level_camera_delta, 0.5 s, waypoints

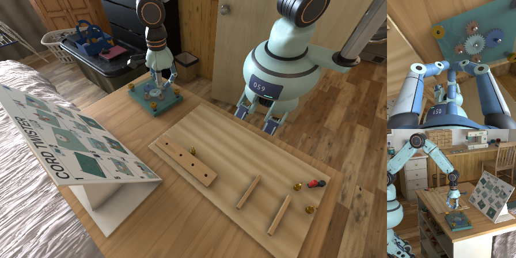R -118 409 544, 0 100 0, 7 0 100, 7, tips 0 -14 143, 9 5 142, -9 5 142. Base. Camera 1306, -1 78 63, 100 2 0

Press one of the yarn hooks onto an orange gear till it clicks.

R589502315499467500519t500493504i509506505m491506505
